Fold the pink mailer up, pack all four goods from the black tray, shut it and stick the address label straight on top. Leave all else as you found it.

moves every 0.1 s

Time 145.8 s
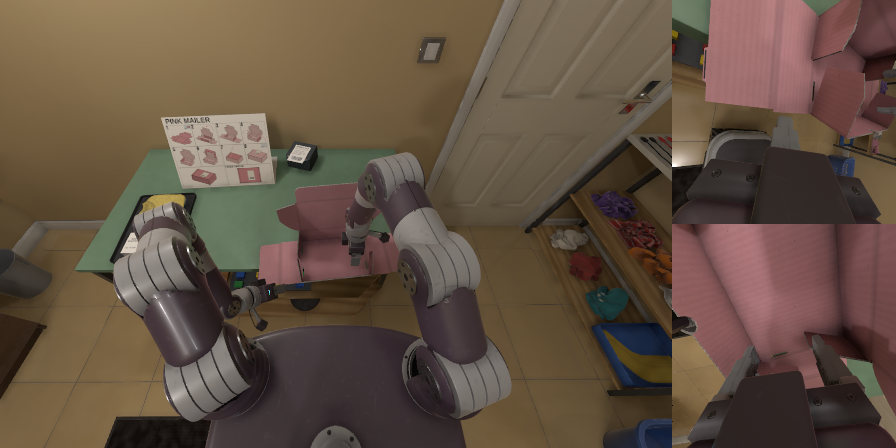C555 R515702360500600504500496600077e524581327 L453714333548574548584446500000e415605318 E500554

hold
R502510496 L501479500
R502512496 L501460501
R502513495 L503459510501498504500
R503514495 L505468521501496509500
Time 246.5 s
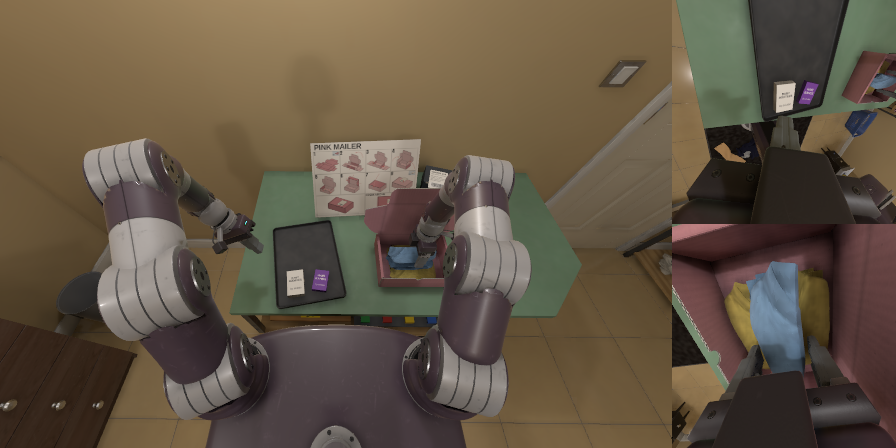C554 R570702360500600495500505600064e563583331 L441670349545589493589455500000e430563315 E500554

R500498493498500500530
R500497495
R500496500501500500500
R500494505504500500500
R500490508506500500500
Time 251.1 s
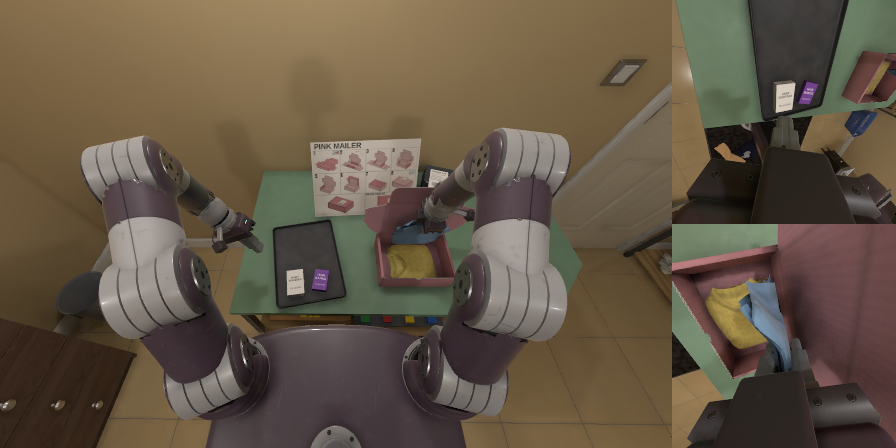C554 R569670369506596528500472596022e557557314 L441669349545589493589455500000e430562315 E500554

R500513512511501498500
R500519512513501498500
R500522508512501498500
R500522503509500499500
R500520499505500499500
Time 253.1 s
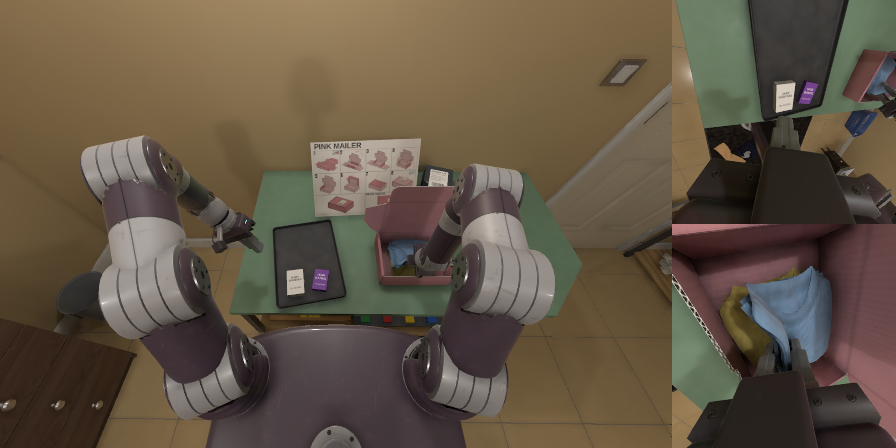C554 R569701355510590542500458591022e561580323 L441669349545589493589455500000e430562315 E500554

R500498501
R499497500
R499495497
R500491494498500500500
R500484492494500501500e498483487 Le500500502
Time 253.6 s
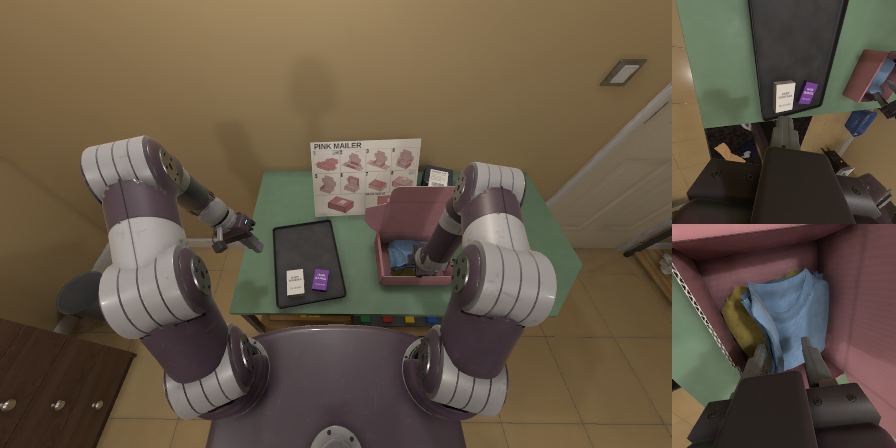C554 R569699354510591541500459591048e561578322 L441669349545589493589455500000e430562315 E500554

R500479491490499502500
R499476492487499503500
R499475497484499504500
R499476505483499504500
R498480513483499505500
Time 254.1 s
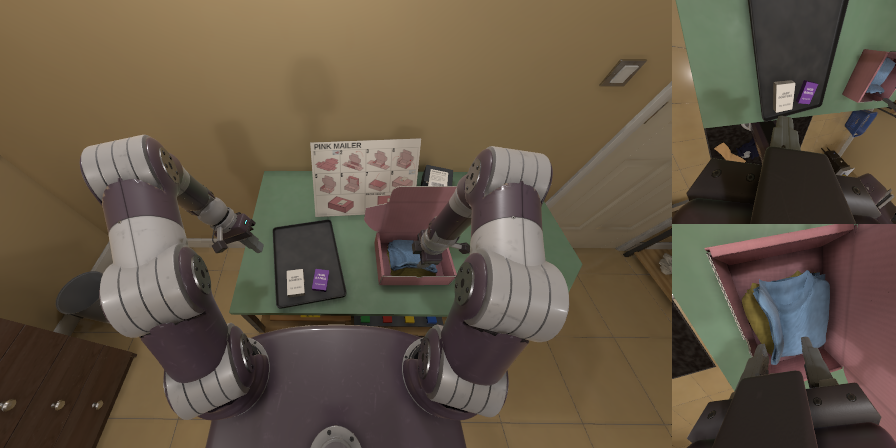C554 R569688352506598521500479598048e560566317 L441669349545589493589455500000e430562315 E500554

R497486519486499505500
R496492517490500504500
R498496508
hold
hold
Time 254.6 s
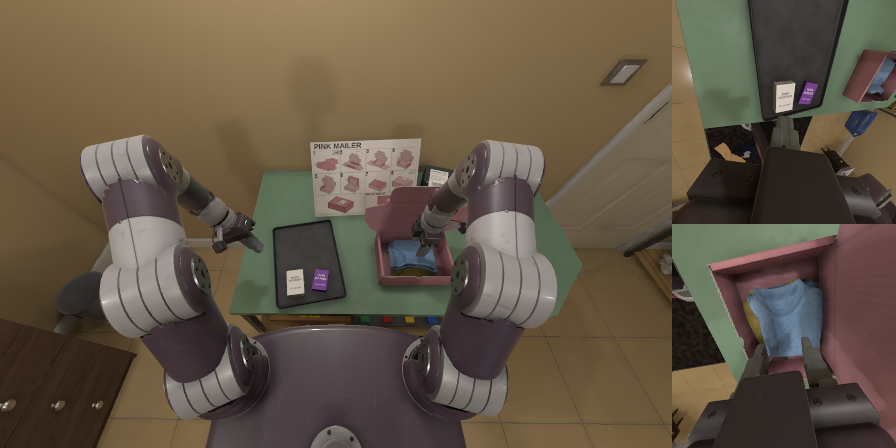C554 R567683359500600503500497600048e559567320 L441669349545589493589455500000e430561315 E500554

hold
R504514502500500500460
R508528505499499500460
R509533504498500500460
R507530501497500499500
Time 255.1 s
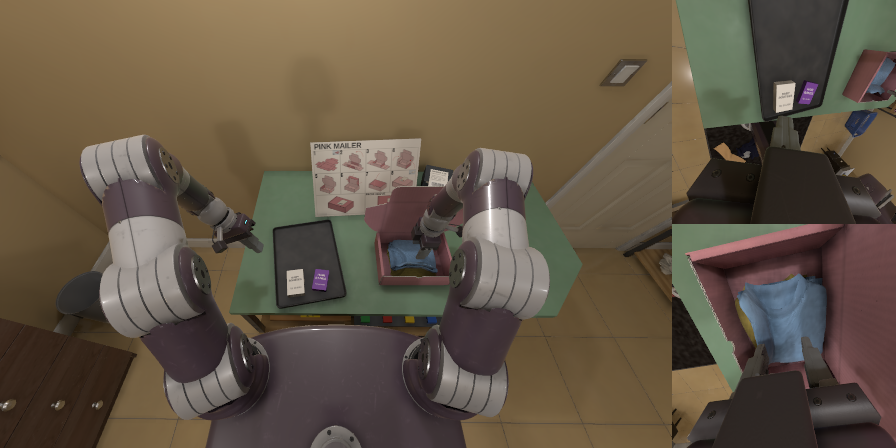C554 R570692360499600501500499600048e562575325 L441669349545589493589455500000e430561315 E500554

R504528497497500499500
R501525493497500500460
R500517488495500500485
R500509484494500500500
R500504482494500499500
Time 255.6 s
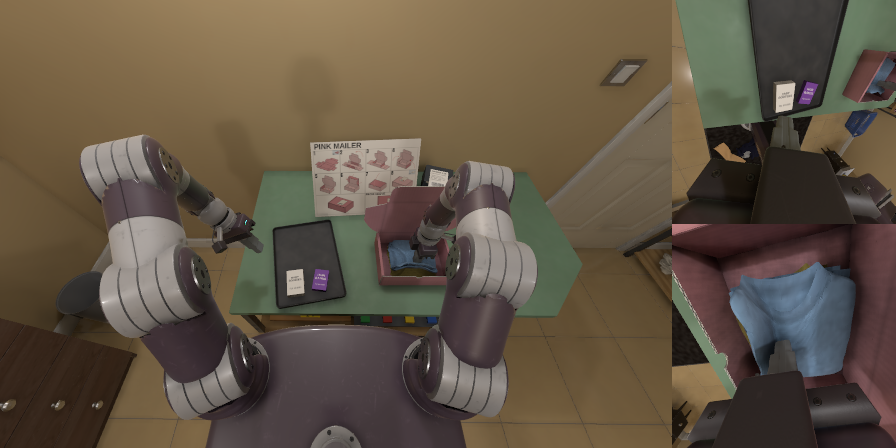C554 R571704356500600493500507600000e563584330 L441669349545589493589455500000e430561315 E500554

R500502480495500499500
R500500482495500500500
R500500484495500500500
R500501485495500500500
R500501486496500500500
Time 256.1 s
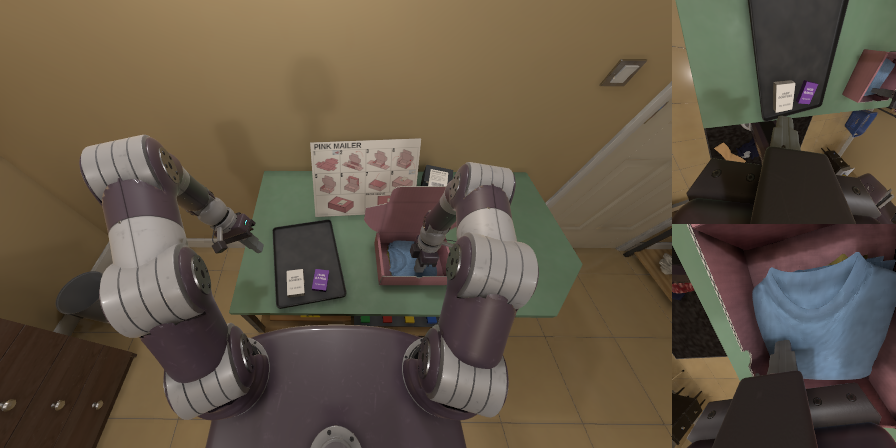C554 R571705348500599484500516599000e563585330 L441669349545589493589455500000e430561315 E500554

R500500489
R500499494
R500489501502500500500
R499477506504500500500
R497466512507500500500
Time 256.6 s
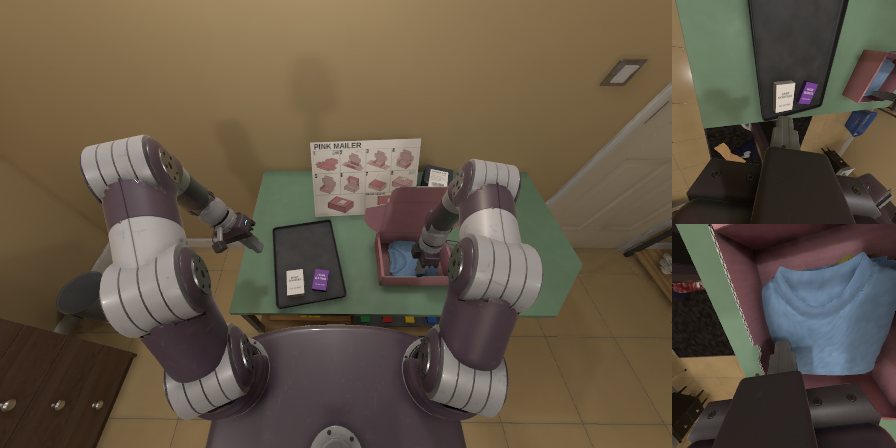C554 R570700346500599484500516599000e563580327 L441669349545589493589455500000e429561315 E500554

R495461517510500500500
R494463523512500500500
R494468527512500501500
R496481519508500501500
R499493507
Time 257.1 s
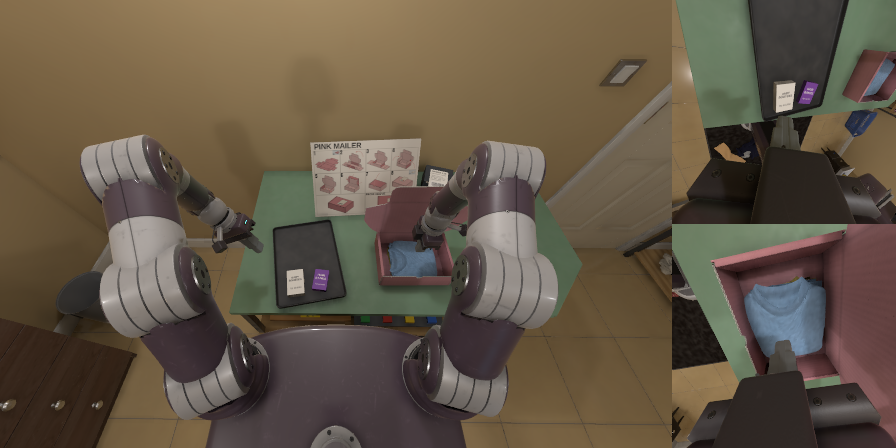C554 R568684357500600503500497600000e560567321 L441669349545589493589455500000e430561315 E500554

hold
R500499499
R497499499500501500540 L497499499500500501500
R484499498500508500540 L484500499500500505500
R469499498500515500540 L473500499500500508500
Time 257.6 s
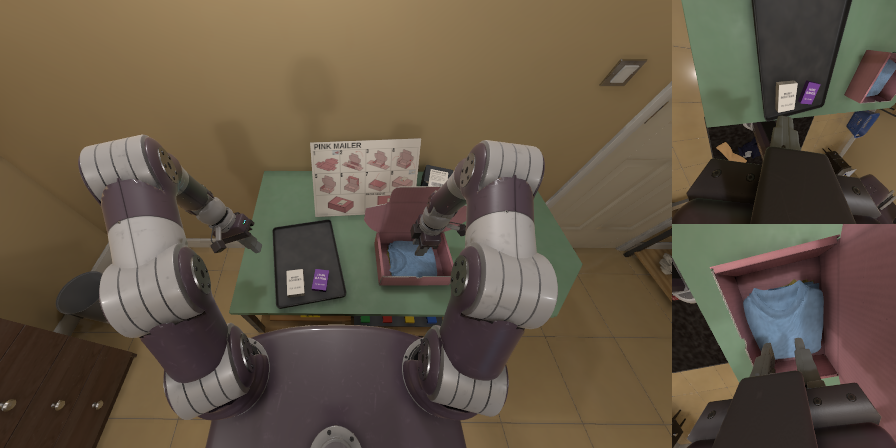C554 R565684357500600503505497600040e558566321 L439669349542590493591458500000e429561315 E500554

R462499497500518500540 L478500499500500506500
R461500497499519500539
R461500497499519501500
R461500497499519501500
R461500497499519501500
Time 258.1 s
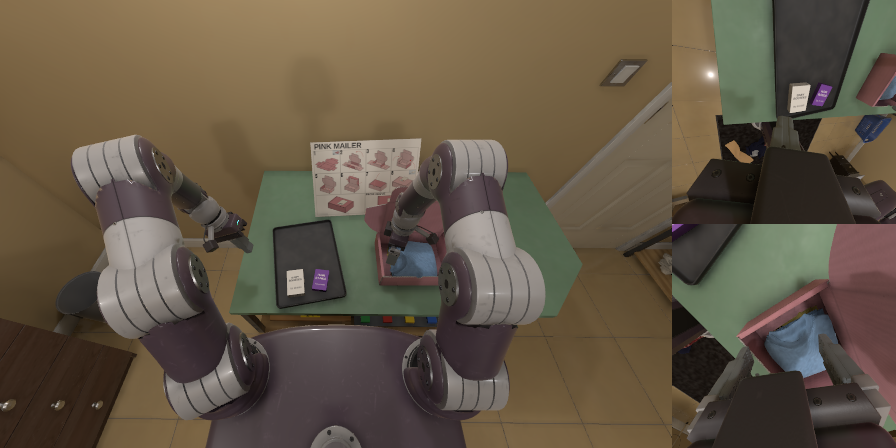C554 R544684357501600502538497592094e545566321 L433669349538592493593462500000e428561314 E500554

R461499497499519501500
R461499497499519501500 L500499499
R461500497499519501500
R462501496499519501500
R463502495499519501500
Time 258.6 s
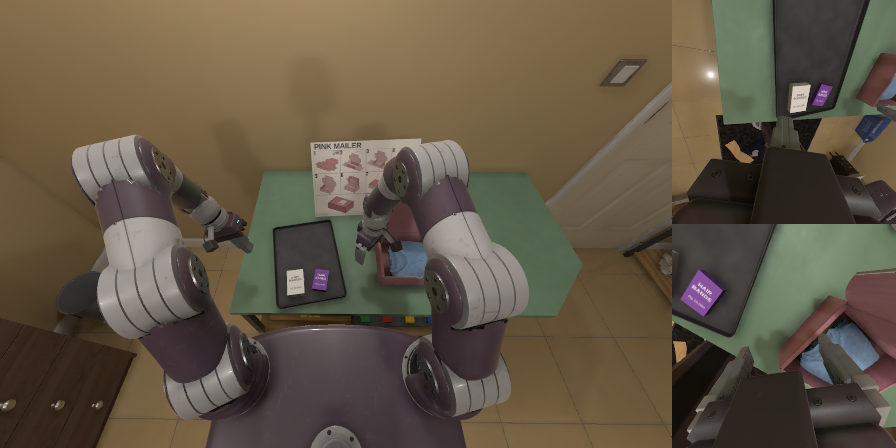C554 R524684355501600500568499573094e532567320 L433669349538592493593462500000e428561314 E500554

R467504494500519501500
R472506492500519500500
R475508490500519500500
R475508489500519501500
R475509489501519501500
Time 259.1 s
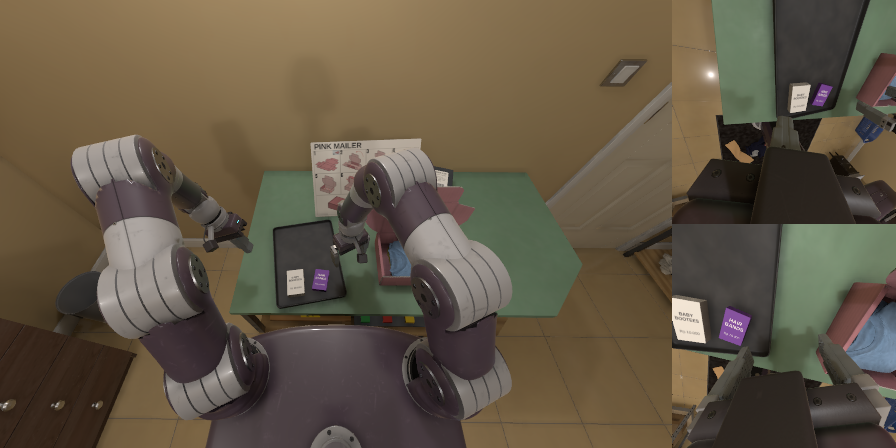C554 R508687351501600500589499545094e522570319 L433669349538592493593462500000e428561314 E500554

R476509489501518501500
R476509489500518501500
R476509488500519500500
R477509488500519500500
R476509489500519501500
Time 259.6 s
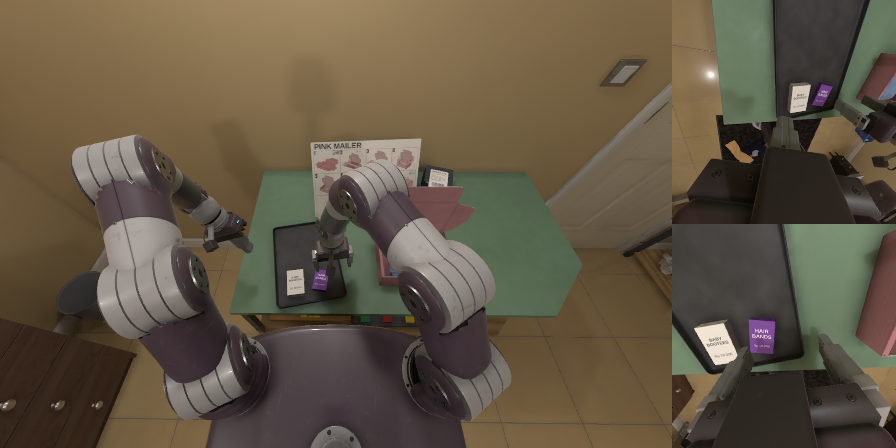C554 R495693346501600500599499512094e512574317 L433669349538592493593462500000e428561314 E500554

R476509489500519501500
R478508490500517501500
R487505493500511501500
hold
hold
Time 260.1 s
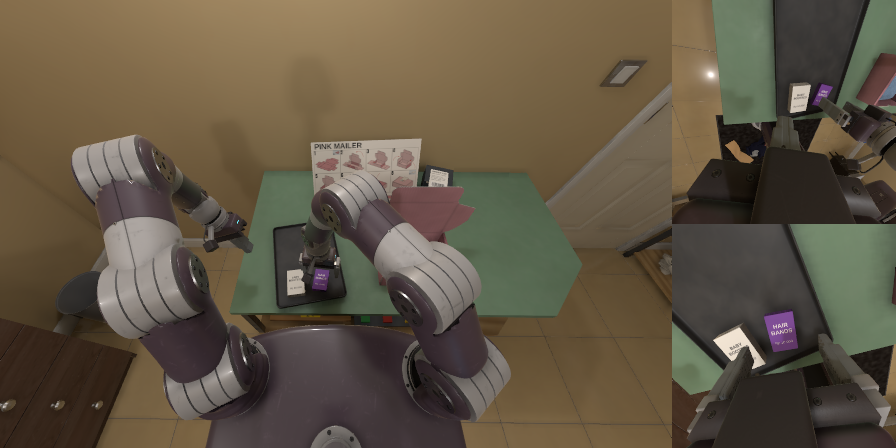C554 R486696342500600500599500488094e506578315 L434669349538592493593462500000e428561314 E500554

R501499499
hold
hold
R500513505500500500478
R499526511
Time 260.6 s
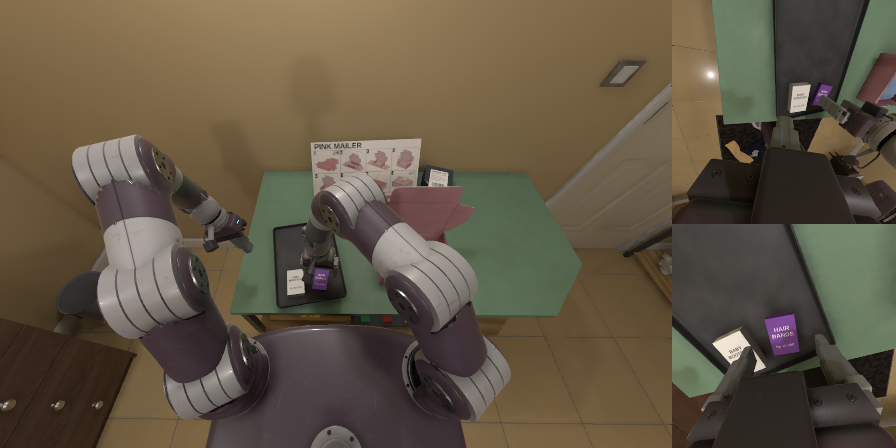C554 R485700344500600500599500488072e506580317 L433669349538592493593462500000e428561315 E500554

R499527509
R500522504501500500500
R501520500
R501518499
R501511499
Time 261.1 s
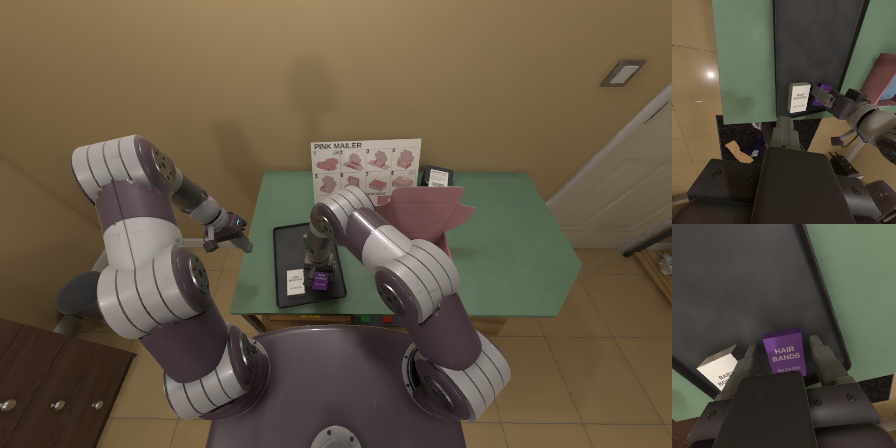C554 R485712345500600500599500488072e504592320 L434669349538592493593462500000e428561314 E500554

hold
hold
hold
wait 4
R502499499500499500472
hold
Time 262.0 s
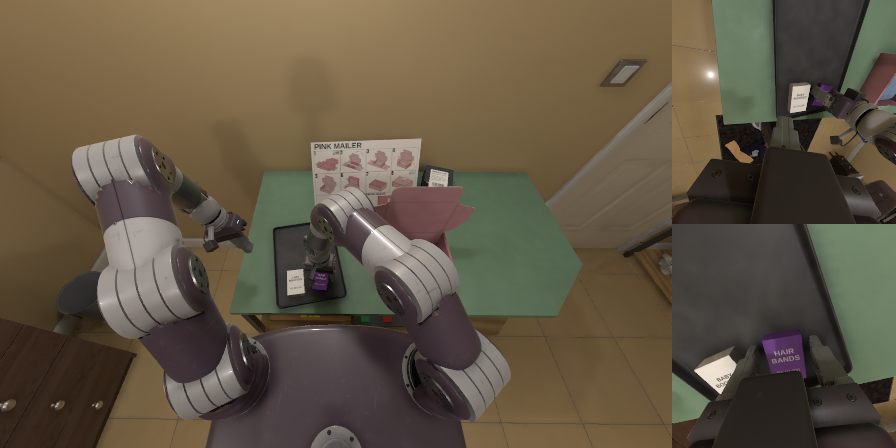C554 R485712345500600500599500488054e504592320 L434669349538592493593462500000e428561314 E500554

R501498500
hold
hold
hold
R502478499
R505458501
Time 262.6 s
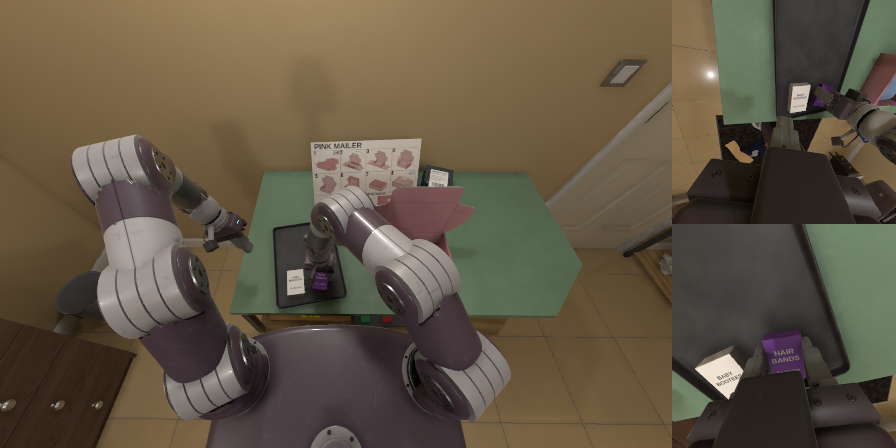C554 R486709345500600500599500488048e504589319 L434669349538592493593462500000e428561314 E500554

R514455506
R526465511499499500500
R537473517499498500500
R543478520500497500500
R547482520500497499500
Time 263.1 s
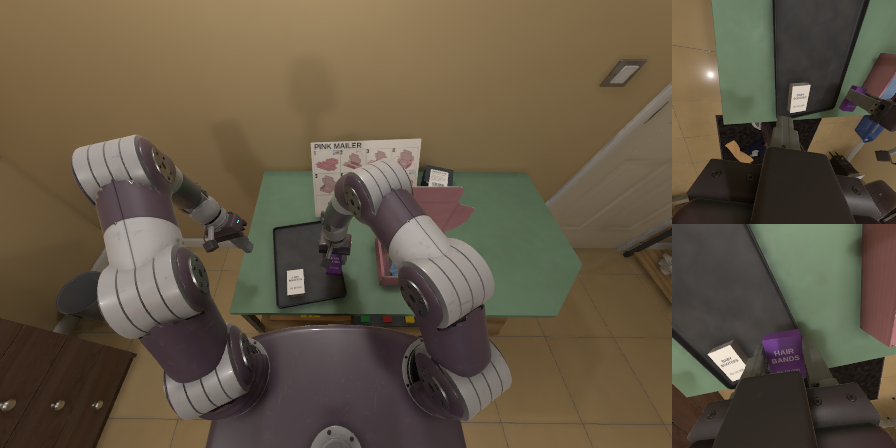C554 R500691352499600500600501491048e517574320 L434669349538592493593462500000e428561314 E500554

R549485518500497499500
R551490513500497499500
R553494509
R554498507500498499500
R555499506
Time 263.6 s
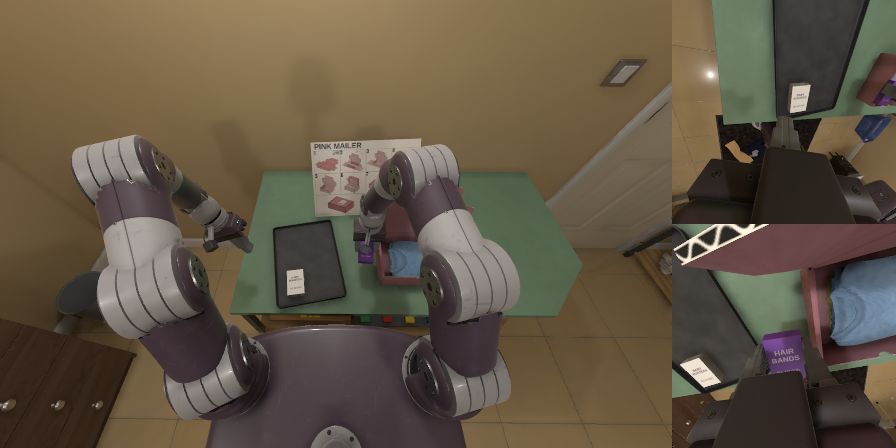C554 R526687360499600500600501496048e534571324 L433669349538592493593462500000e428561314 E500554

R555499506500498500500
R555499505
R555499505500499499500
R555500505500499499500
R555502505500498499500
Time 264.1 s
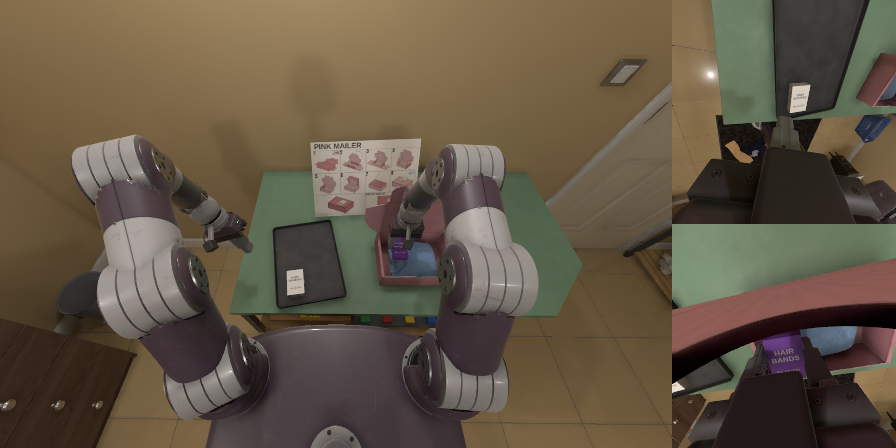C554 R552687363499600500600501498048e552571325 L433669349538592493593462500000e428561314 E500554

R554505503
R553509501
R550511500501500499500
R532507499
R513502499
